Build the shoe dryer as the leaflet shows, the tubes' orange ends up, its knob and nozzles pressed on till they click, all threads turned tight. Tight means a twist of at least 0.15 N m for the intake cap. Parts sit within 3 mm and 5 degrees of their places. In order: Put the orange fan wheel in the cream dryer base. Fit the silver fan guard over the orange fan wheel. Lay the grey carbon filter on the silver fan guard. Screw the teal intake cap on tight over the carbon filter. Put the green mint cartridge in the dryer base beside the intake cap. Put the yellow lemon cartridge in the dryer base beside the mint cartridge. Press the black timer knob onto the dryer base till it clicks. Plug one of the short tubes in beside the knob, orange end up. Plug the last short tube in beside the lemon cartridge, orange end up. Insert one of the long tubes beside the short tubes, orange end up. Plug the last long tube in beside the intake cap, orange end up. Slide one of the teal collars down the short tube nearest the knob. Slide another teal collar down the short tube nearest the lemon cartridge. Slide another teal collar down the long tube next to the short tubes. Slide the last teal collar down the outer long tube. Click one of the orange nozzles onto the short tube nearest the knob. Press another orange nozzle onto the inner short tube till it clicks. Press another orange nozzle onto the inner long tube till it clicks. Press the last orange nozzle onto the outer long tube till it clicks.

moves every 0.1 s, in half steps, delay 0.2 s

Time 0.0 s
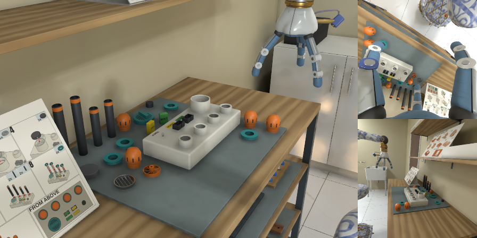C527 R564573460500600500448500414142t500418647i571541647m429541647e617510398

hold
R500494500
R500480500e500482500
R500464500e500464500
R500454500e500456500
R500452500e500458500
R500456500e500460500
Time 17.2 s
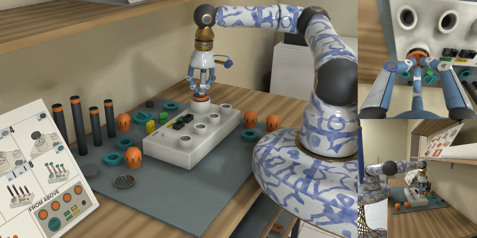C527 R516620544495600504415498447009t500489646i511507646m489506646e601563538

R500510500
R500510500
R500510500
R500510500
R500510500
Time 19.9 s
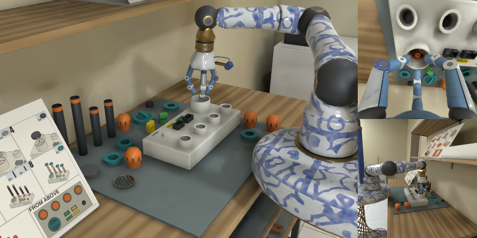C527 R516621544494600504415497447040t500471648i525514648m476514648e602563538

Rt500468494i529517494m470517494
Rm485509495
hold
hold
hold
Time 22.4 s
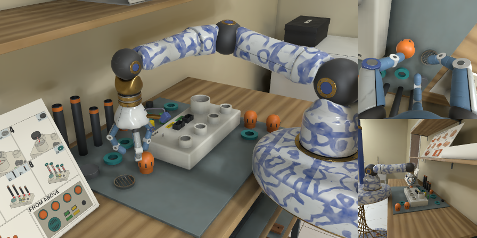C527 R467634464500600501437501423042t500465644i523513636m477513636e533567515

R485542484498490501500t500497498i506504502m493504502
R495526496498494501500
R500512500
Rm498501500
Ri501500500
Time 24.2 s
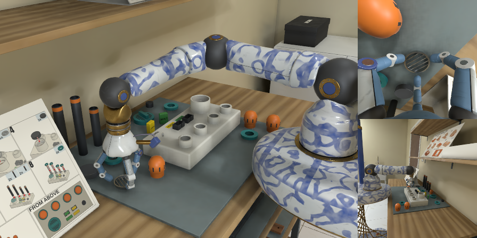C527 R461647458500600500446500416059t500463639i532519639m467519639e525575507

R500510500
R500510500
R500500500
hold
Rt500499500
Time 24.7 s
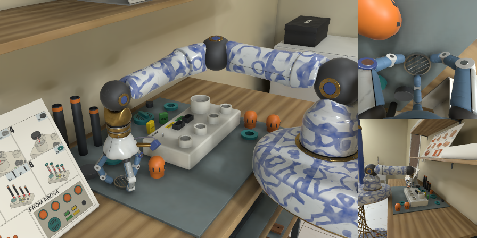C527 R461649458500600500446500416059t500463639i532519639m467519639e525576507

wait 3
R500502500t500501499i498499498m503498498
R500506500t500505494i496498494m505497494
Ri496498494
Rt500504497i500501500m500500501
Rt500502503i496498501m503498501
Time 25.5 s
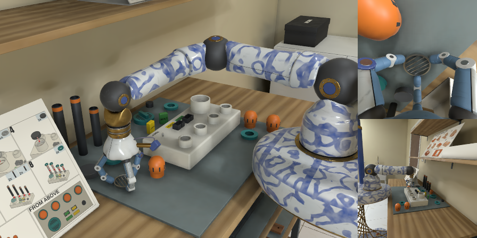C527 R461650458500600500446500416054t500464636i530518636m470517635e525576507

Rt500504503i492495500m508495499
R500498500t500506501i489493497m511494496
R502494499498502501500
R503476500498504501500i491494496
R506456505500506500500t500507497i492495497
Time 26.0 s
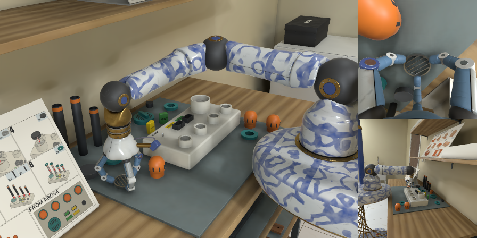C527 R461649458500600500446500416052t500465638i529517637m471517636e525576507

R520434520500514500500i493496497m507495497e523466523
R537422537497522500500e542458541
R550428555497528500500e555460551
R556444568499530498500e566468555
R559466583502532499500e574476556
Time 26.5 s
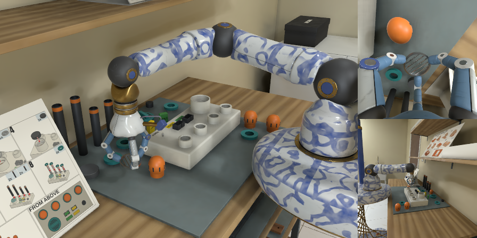C527 R467634464499600499435498424050t500465637i528516636m472517635e531568513

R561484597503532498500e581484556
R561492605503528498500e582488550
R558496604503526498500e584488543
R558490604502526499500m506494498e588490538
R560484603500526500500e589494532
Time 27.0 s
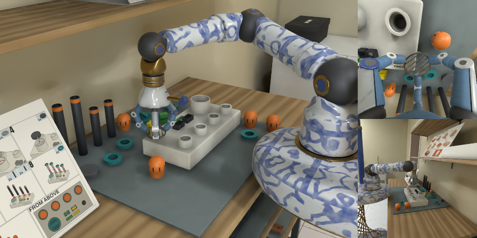C527 R483627489499600501416500446050t500465637i528516636m472517635e552562528

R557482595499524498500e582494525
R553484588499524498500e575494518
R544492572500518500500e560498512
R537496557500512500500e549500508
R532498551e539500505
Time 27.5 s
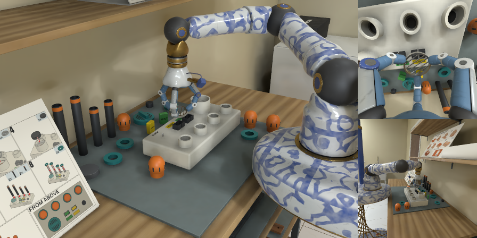C527 R498623515499600500406499467050t500465637i528516636m472517636e576560536

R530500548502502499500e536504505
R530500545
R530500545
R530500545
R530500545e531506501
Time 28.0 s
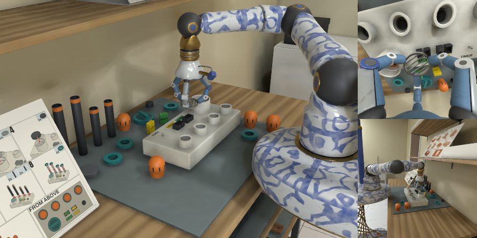C527 R507623529499600500404499471050t500465637i528516636m472517636e588561538

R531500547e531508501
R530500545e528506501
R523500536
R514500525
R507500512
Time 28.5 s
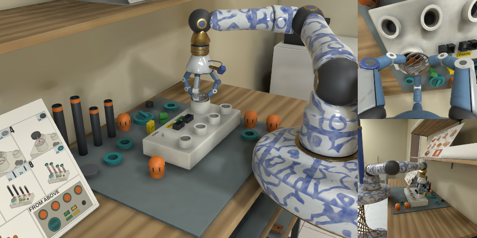C527 R515623542499600500404499471050t500465637i528516636m472517636e597562538

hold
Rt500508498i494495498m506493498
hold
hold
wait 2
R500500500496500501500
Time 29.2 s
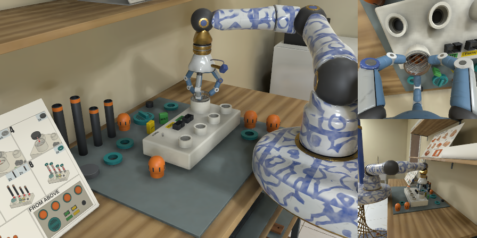C527 R517623544499600500404499471050t500465638i528516637m472516636e599562538

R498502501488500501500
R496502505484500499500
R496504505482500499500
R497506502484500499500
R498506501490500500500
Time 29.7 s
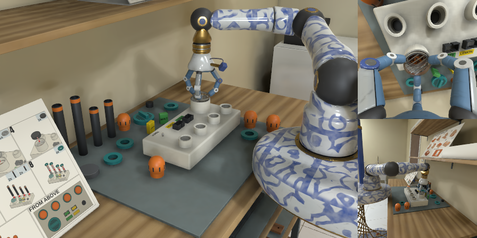C527 R516624544499600491404497471050t500465638i528516637m472516636e598564539

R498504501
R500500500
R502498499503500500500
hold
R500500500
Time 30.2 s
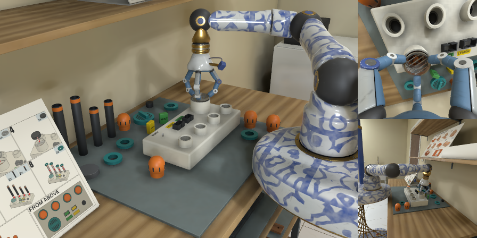C527 R516625545499599485404495471050t500466638i529516637m471516636e597566539

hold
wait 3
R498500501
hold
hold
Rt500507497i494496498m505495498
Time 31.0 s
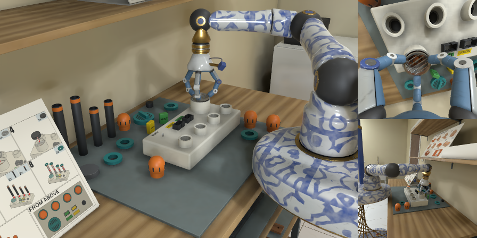C527 R516625545499599485404495471050t500466638i529516637m471516637e597566539

R500498500t500503499i498498499m502498499
Rt500500501i500500501m500500501
R500496500t500498502i501501502m500500502
R500494500i501501502m500500502
R500490500
R500484500i500500499m499500500
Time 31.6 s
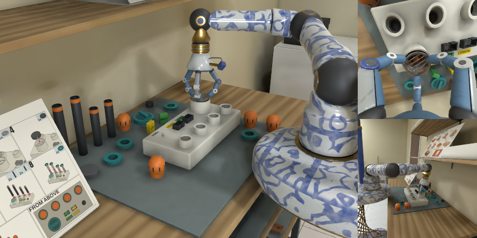C527 R516624545499599486404495471052t500465639i529516638m470517638e597566539

R502480499t500499499i501501499m499501499
R500484497
R500490500i502502500m499501500
Rm499501500
hold
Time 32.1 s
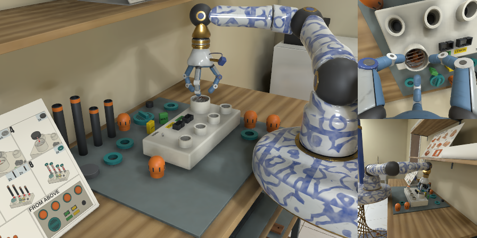C527 R516620545499599486404495471055t500463639i530517638m469517638e597563539

hold
R487504500504500499500
R474508500507500499500
R469508499510500500500
R467508500512500499500e472498499
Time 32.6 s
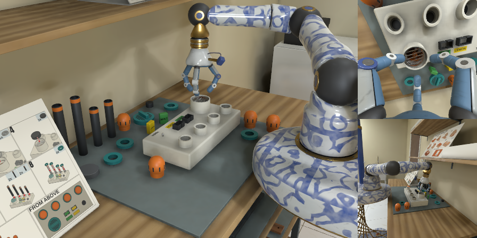C527 R514621545499599488404496471057t500463639i532518638m469518638e596563538

R467510500512500499500e472502499
R466510499510500500500e473500498
R472506499508500501500e476500498
R480504500507500499500
R490504500
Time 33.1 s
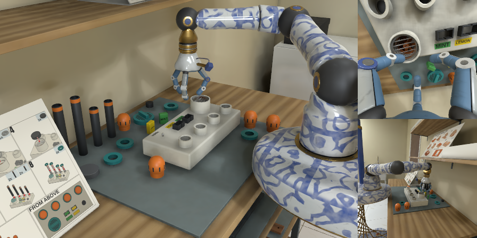C527 R505623545500600497404499471057t500463639i532518638m468518638e587562538

hold
R502500499501500502500
hold
hold
hold
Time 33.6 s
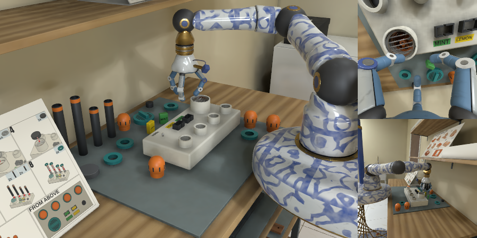C527 R503624545500600500404500471057t500463639i532518638m468518638e585562538

R500504500
R500508500
R500510500
R500510500
R500510500
R500510500
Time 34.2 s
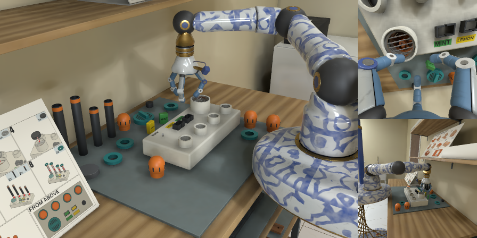C527 R503625545500600500404500471057t500463639i532518638m468518638e585563538

R500510500
R500510500
R500510500
R500510500
R500500500
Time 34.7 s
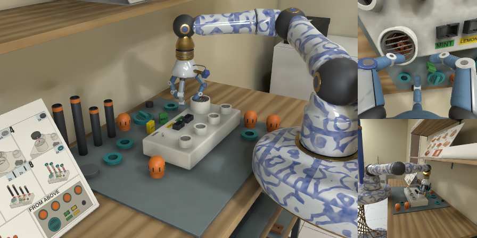C527 R503628545500600500404500471057t500464638i532518638m468518638e585564538

hold
Rt500498501
hold
Rt500498501
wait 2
R498494501t500497501
R500482503
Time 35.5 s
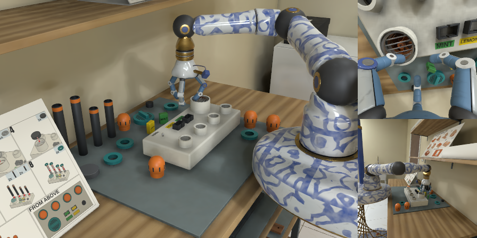C527 R503628545500600500404500471056t500464638i532518638m468518638e585563538

R501478502t500499500
R502482499t500501499
R500488500
Rt500501500
hold
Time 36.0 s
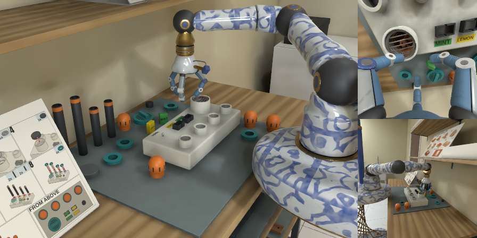C527 R503624545500600500404500471057t500462638i532518638m468518638e585561538

hold
R514500492
R527498486
R536496485e537500502
R536500482
R538502481
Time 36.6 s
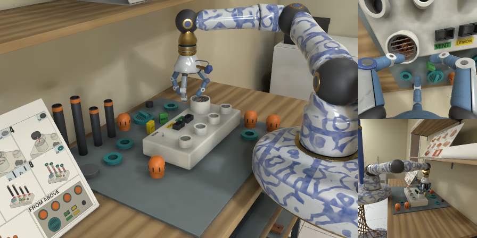C527 R506624544500600500404500471057t500463639i532518638m468518638e588560538

R539498482
R539498482
R536500482e536502497
R536500482e536504497
R536500482e535500496
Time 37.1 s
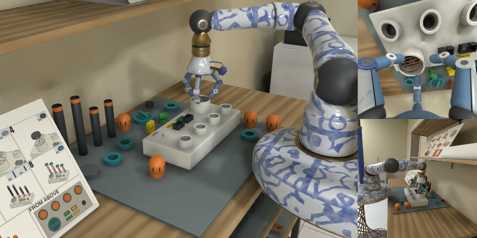C527 R517624539500600500404500471057t500463639i532518638m468518638e599559537

R532500485
R524500489
R512500493
hold
hold
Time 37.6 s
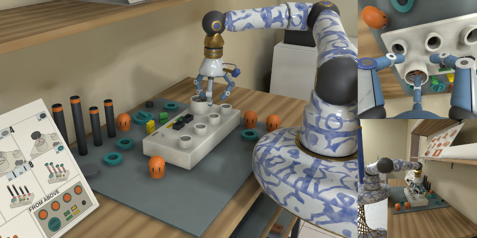C527 R526624534500600500404500471057t500463639i532518638m468518638e608559536

hold
R501504502
R501508502
R500508500
R499508498
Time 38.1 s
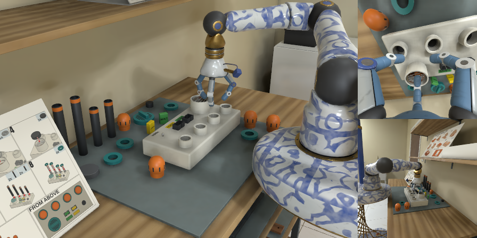C527 R526624534500600500404500471057t500463639i532518638m468518638e608559536

R500510500
R500510500
R500508500
R500508500
R500508500
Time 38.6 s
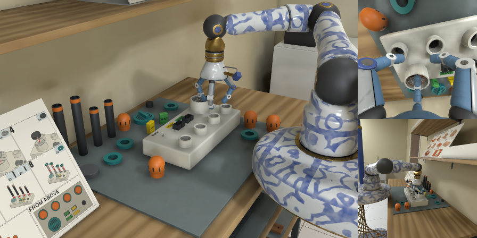C527 R526627534500600500404500471057t500463639i532518638m468518638e608560536

R500508500
R500508500
R500508500
hold
Rm499501501
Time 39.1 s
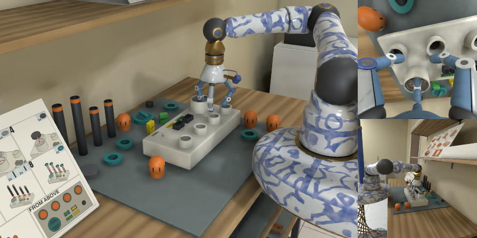C527 R526629534500600500404500471057t500463639i532518638m468518638e608561537

R500502500
hold
R500500500
R500488500499500498500m498501502e498504501
R500474500
R500472500m500500501
R500476500m501500499
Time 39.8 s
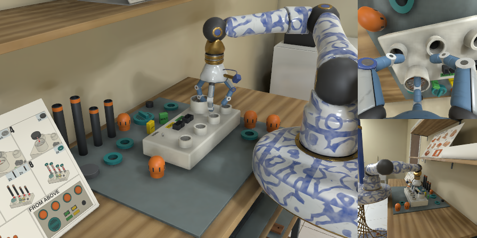C527 R526628534500600500404500471058t500463639i532518638m467519639e608561537

hold
R500496500
hold
hold
R494500515
R488502530
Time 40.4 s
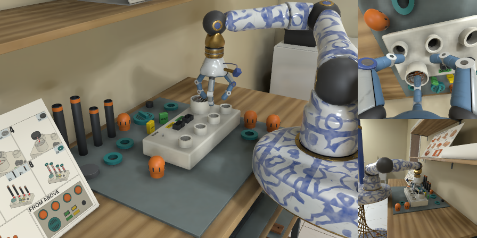C527 R526624534500600500404500471057t500463639i532518638m468519638e608558536

R483502536
R483500536
R483502536e484512505
R482502539
R482500539
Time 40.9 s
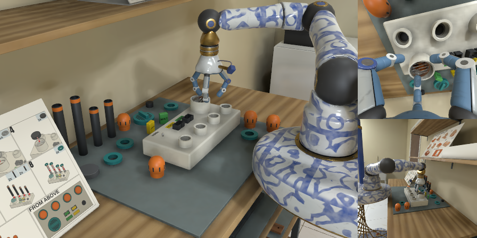C527 R522624543500600499404500471057t500463639i532518638m468519638e604559537

R483500536
R483500536
R484502538
R486502534e484508502
R488500524e487510503
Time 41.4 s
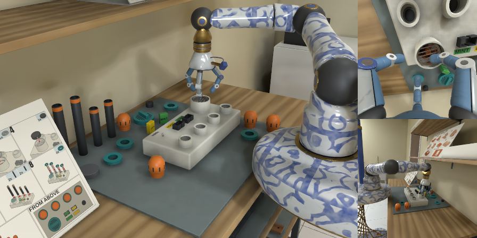C527 R517624553500600499404500471057t500463639i532518638m468519638e598561538

R494500512
R497500502
hold
hold
hold
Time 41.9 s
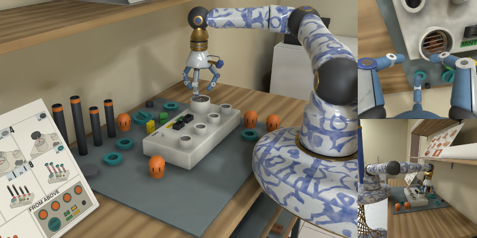C527 R515624558500600499404500471057t500463639i532518638m468519638e595563539

R500504500
R500508500
R500510500
R500508500
R500508500
R500510500
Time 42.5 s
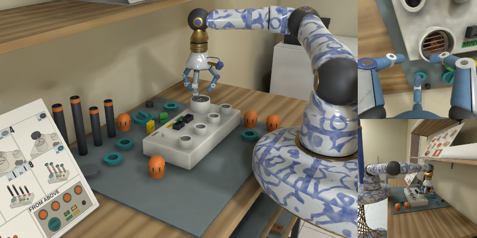C527 R515626558500600500404500471057t500463639i532518638m468519638e595563539

R500512500
R500514500
R501498502i501501502
Ri502501503
Ri502501502
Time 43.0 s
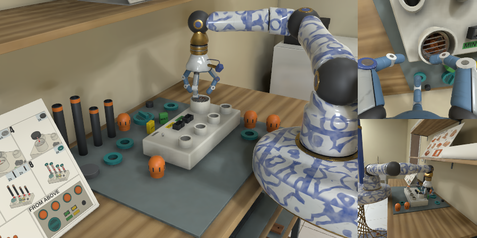C527 R515628557500600499404500471057t500463639i531518636m468519638e595564539

hold
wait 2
R500494500
R502486499503500500500i502500502
R502486499i500500501
R500490500i499500499
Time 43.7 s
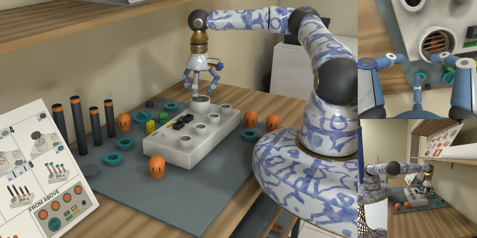C527 R515626558500600500404500471058t500463639i533519639m468519638e595563539

R498494501
hold
hold
hold
R507498487
R514496476
